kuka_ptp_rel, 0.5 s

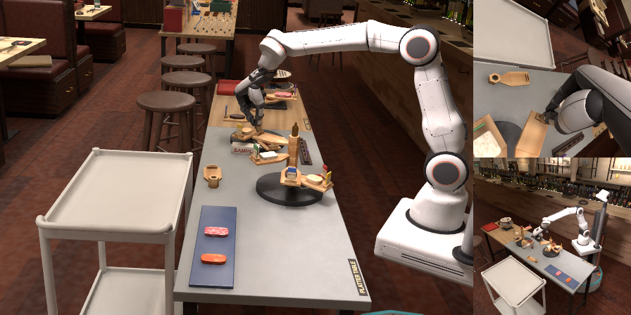R joints -7 16 87 -42 64 7, 683 7 222, -19 -20 -96, 97 -22 -15, 0, tips 21 57 176, 23 76 178, 9 64 89, -15 61 79, -31 60 72. Torso joints 413. Base. Camera -89 1497 789, 45 -80 -39, -86 -51 5

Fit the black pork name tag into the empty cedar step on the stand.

PTP_REL {A1 5.15, A2 -9.86, A3 15.15, A4 14.57, A5 -22.72, A6 4.05}
